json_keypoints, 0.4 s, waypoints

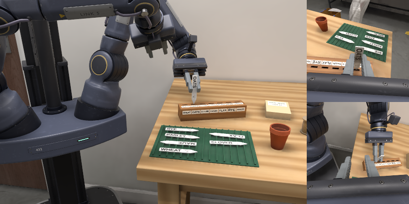R 289 287 237, -59 44 -68, 40 89 23, 32. L 291 417 102, 81 -31 -50, -35 -94 1, 15. Camera 995 -60 394, -84 39 -37, 43 90 -2
{"right": {"points": [360.3, 234.3, 318.2, 279.1, 263.5, 230.8, 299.7, 309.7, 242.6]}, "left": {"points": [194.0, 453.8, 161.7, 285.2, 400.7, 102.1, 297.5, 433.5, 101.9]}}

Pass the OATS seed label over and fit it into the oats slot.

{"right": {"points": [360.1, 234.1, 318.4, 279.0, 263.3, 230.9, 299.5, 309.5, 242.7]}, "left": {"points": [193.6, 453.8, 154.1, 287.4, 407.7, 94.3, 294.4, 426.5, 94.2]}}
